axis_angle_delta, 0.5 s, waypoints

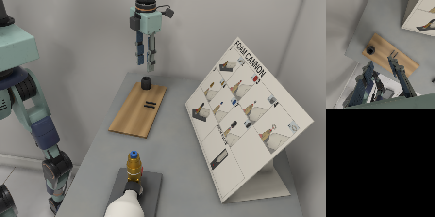R 330 427 149, 0 -1 -100, 99 -17 0, 50. Camera 951 -175 620, -52 59 -61, 73 68 4

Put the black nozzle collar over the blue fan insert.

position: -3.3 3.6 -5.9; rotation: 0.10 0.11 0.99 1.7
